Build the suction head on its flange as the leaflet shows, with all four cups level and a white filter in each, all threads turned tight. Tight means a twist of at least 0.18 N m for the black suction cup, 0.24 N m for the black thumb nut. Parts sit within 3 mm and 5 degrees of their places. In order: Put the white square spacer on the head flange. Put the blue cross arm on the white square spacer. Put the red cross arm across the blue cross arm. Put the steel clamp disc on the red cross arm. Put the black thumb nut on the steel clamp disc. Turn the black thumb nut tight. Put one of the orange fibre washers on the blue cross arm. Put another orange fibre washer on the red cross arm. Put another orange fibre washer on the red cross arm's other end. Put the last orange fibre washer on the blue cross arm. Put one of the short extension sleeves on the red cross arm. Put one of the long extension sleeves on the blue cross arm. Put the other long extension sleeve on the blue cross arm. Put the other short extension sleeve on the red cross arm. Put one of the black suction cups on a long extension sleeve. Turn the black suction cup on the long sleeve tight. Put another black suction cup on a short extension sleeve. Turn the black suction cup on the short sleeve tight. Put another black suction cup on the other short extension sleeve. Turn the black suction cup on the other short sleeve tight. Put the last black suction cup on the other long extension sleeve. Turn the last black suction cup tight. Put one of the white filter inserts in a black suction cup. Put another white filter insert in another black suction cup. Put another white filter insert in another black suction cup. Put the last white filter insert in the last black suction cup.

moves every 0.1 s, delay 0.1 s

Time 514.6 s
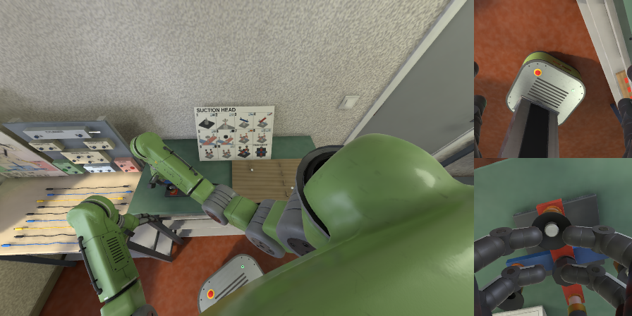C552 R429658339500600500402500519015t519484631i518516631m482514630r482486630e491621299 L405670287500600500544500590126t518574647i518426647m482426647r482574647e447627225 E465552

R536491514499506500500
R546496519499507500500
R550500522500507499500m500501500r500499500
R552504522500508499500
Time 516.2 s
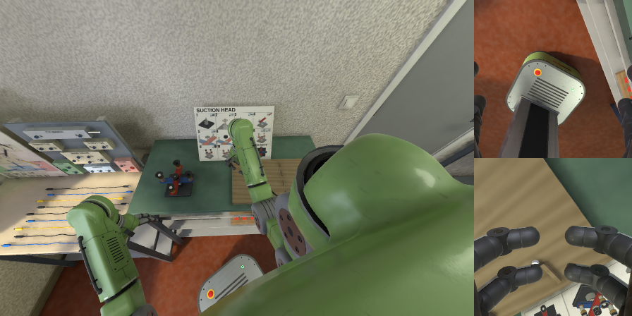C552 R507661361500600500418500558019t519482631i518518631m482517631r482482631e529626292 L405670287500600500544500590126t518574647i518426647m482426647r482574647e447627225 E465552

R555505492500508499500
R555505490500508499500
R555505488500508499500
R554506489500508499500
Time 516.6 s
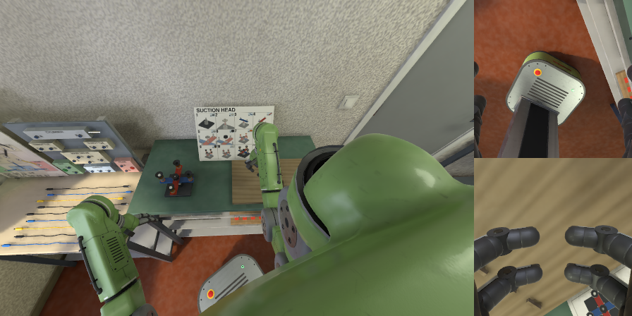C552 R530664358499600500426500567019t519482631i518518631m482517631r482482631e535628286 L405670287500600500544500590126t518574647i518426647m482426647r482574647e447627225 E465552

R554506490500508499500
R555507488500509499500
R554507485500509499500
R553508485500508499500
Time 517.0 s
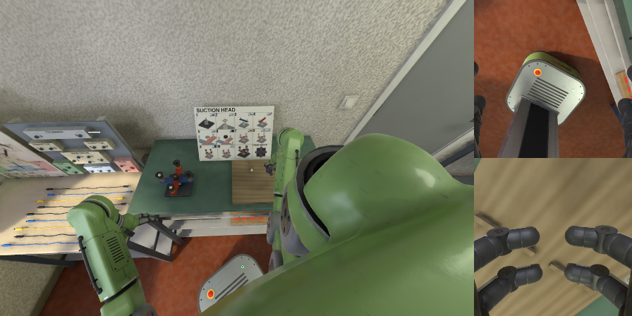C552 R552666354499600500434499575019t519482631i518518631m482517631r482482631e538630282 L405670287500600500544500590126t518574647i518426647m482426647r482574647e446627225 E465552

R549509487500507499500
R539510490500506499500
R527509494500504499500
R514506497
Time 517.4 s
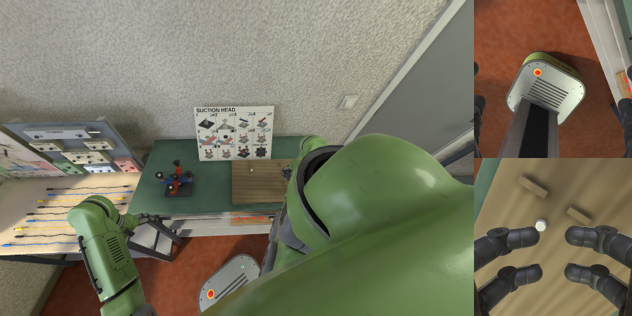C552 R572670348499600500442499582019t519482631i518518631m482517631r482482631e541632282 L405670287500600500544500590126t518574647i518426647m482426647r482574647e446627225 E465552

hold
hold
hold
hold
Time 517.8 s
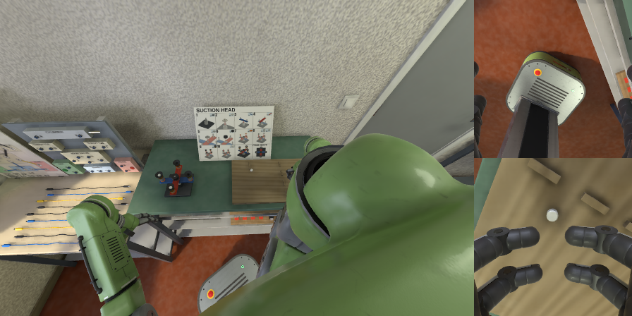C552 R575672348500600500444500583019t519482631i518518631m482517631r482482631e542633283 L405670287500600500544500590126t518574647i518426647m482426647r482574647e446627225 E465552

hold
R499499498
Re497474494
hold
hold
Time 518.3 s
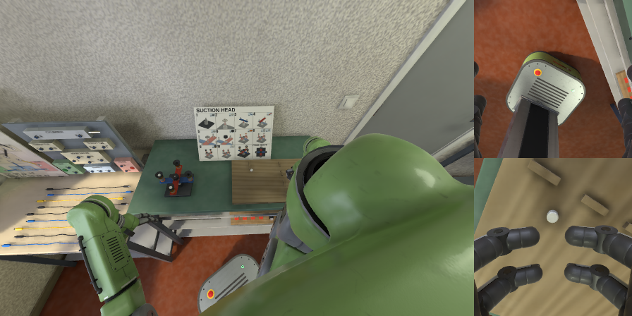C552 R575672348500600500444500583019t519482631i518518631m482517631r482482631e542633282 L405670287500600500544500590126t518574647i518426647m482426647r482574647e446627225 E465552

R500507498
R500513498
R500515498
R500513499
